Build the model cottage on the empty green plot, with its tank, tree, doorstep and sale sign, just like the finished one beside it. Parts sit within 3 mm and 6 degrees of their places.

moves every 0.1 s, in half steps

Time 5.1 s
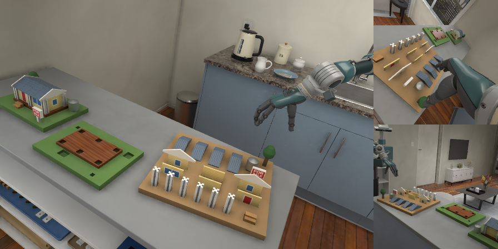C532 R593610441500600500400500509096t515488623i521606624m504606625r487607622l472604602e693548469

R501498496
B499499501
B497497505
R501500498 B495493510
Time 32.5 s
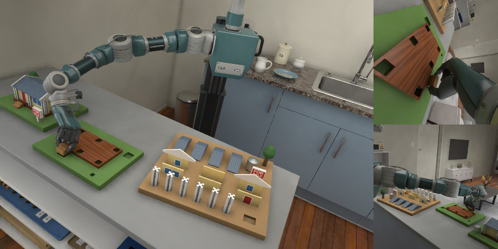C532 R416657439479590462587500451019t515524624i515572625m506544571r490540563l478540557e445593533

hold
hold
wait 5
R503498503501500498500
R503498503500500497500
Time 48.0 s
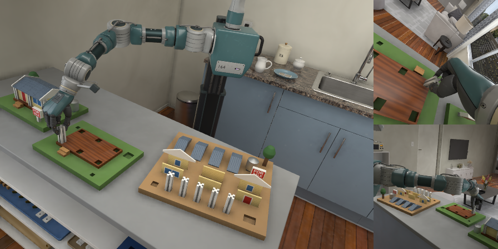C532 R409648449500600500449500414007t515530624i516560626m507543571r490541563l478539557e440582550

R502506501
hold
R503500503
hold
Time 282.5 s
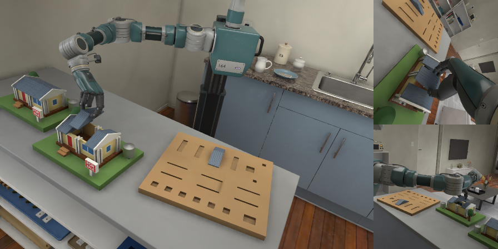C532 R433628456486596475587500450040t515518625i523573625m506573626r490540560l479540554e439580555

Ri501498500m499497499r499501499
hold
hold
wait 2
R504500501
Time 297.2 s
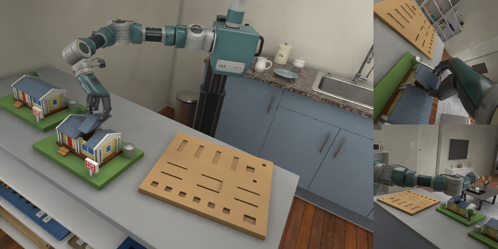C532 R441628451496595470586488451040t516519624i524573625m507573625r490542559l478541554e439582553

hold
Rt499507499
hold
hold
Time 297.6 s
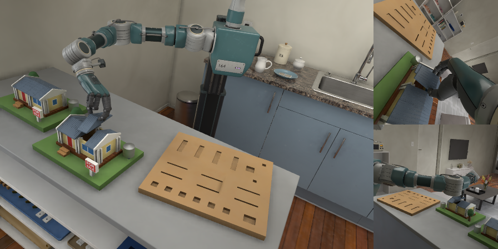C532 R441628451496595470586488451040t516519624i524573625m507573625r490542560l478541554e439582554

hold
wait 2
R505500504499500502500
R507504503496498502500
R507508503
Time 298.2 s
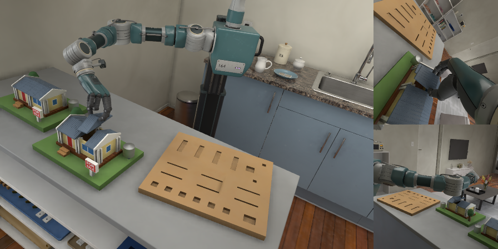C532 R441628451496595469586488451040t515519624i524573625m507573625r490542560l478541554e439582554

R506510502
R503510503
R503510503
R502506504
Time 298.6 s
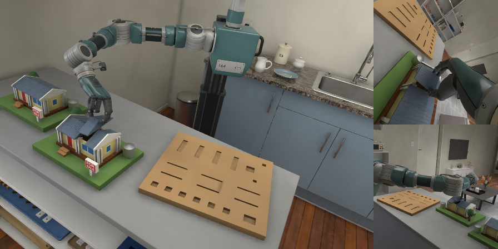C532 R442631451496595468587487451040t515519624i524573625m507573625r490542560l478541554e439582554

R499500504
R498498506
hold
R503502503502500504500
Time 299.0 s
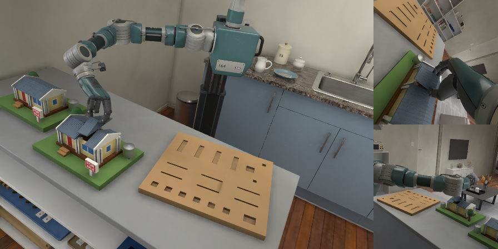C532 R441631451496595468587487451040t515519624i524573625m507573625r490542560l478541554e439582555

R506506499504500508500
R508508499506500512500
R508508499507500513500
R507504498505500509500
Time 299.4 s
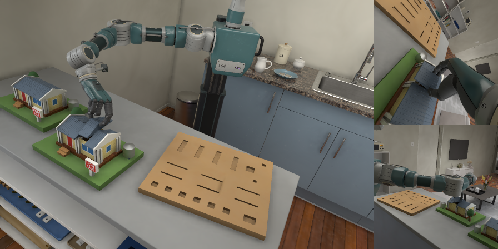C532 R442633451489595472587496451040t515519624i524573625m507573625r490542560l478541554e439582553

hold
R503498503
hold
hold
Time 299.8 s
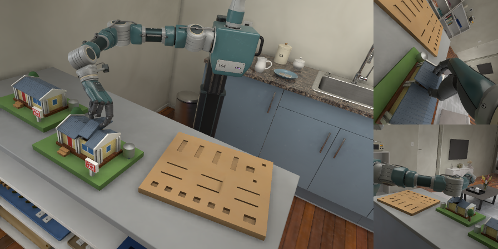C532 R442633451487595473587498451040t515519624i524573625m507573625r490542560l478541554e439582553

R503500503
R503502503502500501500
R503506503
R504510501500500503500
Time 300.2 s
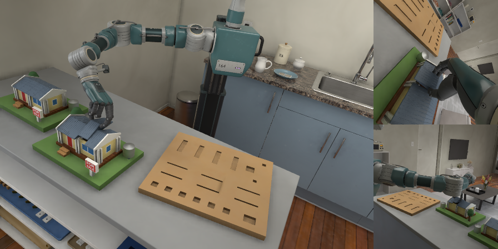C532 R442634451487595473587499451040t515519624i524573625m507573625r490542560l478541554e439583553

R504512501500500503500
R503508503
R502502501
hold
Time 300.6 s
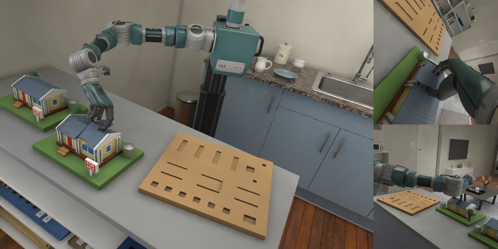C532 R442636451486595474587500451040t515519624i524573625m507573625r490542560l478541554e439583552

hold
R503500503t500505500i500497500m500498500
Rt500502500i500499500m500499500
Rt500499500i500501500m500501500
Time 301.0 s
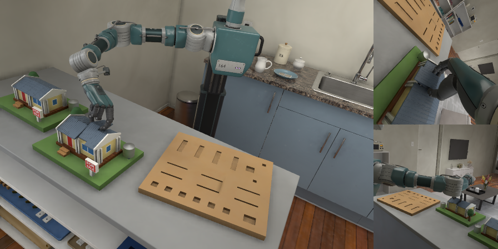C532 R442637451486595473587499451041t515518625i524573626m507573625r490542560l478541554e439583552

Ri500502500m500502500
R503492503t500498500i500502500m500502500
R506484505t500498500i500503500m500503500
R523486516498498496500t500495500i500506500m500506500r500500501l500500501
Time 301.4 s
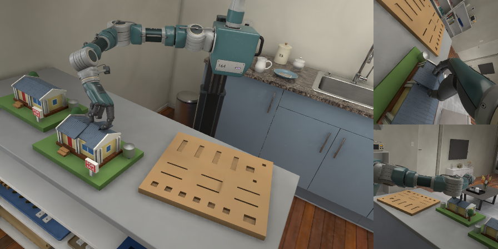C532 R443635451486595473587499451046t515515625i524577626m507576625r490542560l478541554e439583553

R543494530496498492500t500497500r500499503l500500502
R554504539493496489500r500498503l500500503
R555508540493496489500r500498503l500500502
R548514533495496491500r500500502l500500502
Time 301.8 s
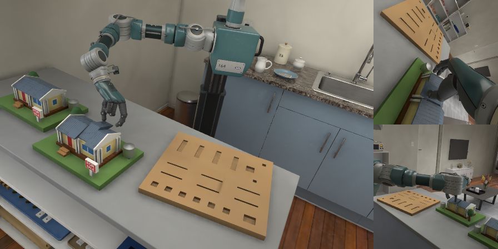C532 R453636458493595470588492454053t515513625i524581626m507581625r490540563l478541557e438578561

R535520526495498493500r500500502
R518520512r500500502
R504516501r500500502l501498502
R498510493
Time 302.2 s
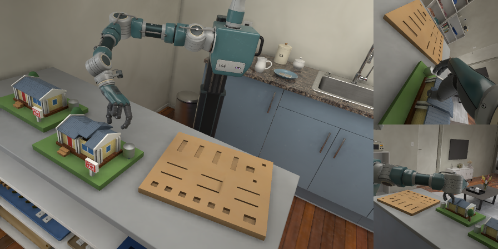C532 R457640460496595468588488454053t515513625i524581626m507581625r490540566l479539559e438577563

R495504491l500499501
R495498491
R498498490
R498500493l501500500
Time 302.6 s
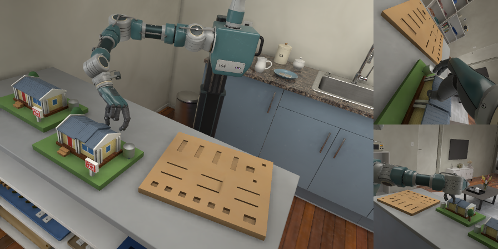C532 R456640458496595468588488455053t515513625i524581626m507581625r490540566l478539559e438578561

R497500495
hold
hold
hold
R506496505
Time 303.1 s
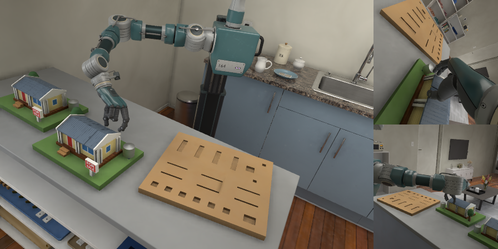C532 R455641457496595468588488455053t515513625i524581626m507581625r490540566l479539559e438579560

R506492508
R505480507
R505466504501500498500
R510446500504500498500
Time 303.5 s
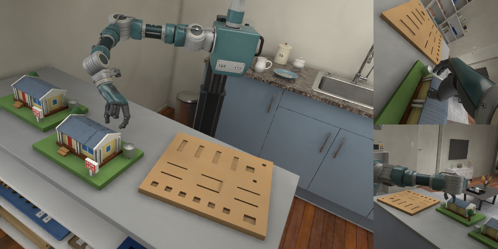C532 R455638458496595468588488455053t515513625i524581626m507581625r490540566l479539559e438578561

R520428501508500499500t500497500i500503500m500503500
R538416500517498498500t500492500i500508500m500508500
R555414499525498497500t500487500i500513500m500513500
R564422498531498497500
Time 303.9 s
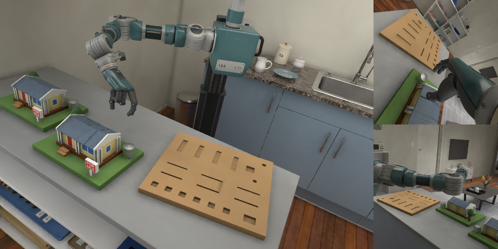C532 R463621458498598479589492454069t515505625i524589626m507589625r490540566l479539559e439579557

R564436498531498497500
R551454500524500496500
R539468503517500498500
R525480505511500499500
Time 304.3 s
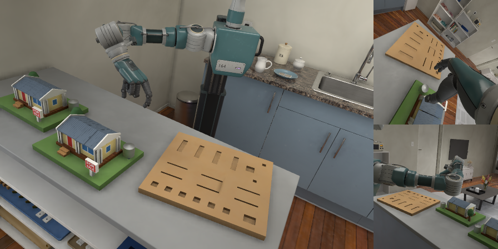C532 R472611459499600496589499454080t515499625i524594626m507594625r490540566l479539559e441583546

R516486503
R509494502503500500500
hold
hold
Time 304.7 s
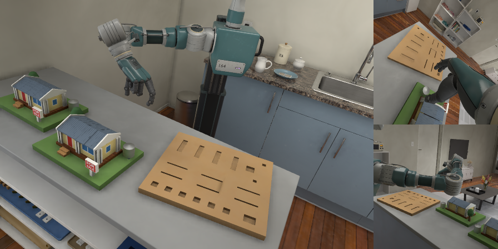C532 R475609459500600500589500454080t515499625i524594626m507594625r490540566l479539559e441583544

R502498501
hold
hold
hold
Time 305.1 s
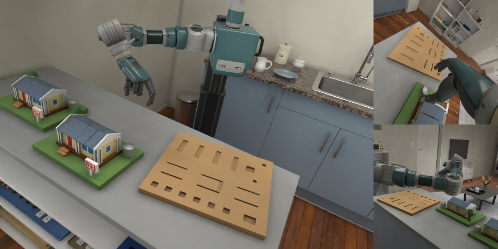C532 R475609459500600500589500454080t515499625i524594626m507594625r490540566l479539559e441583544

hold
hold
hold
hold
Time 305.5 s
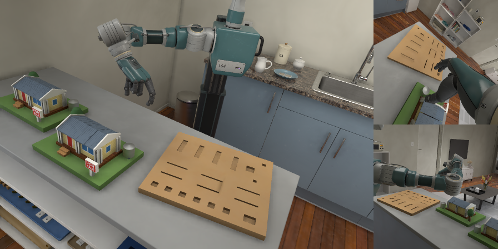C532 R475609459500600500589500454080t515499625i524594626m507594625r490540566l479539559e441583544

done
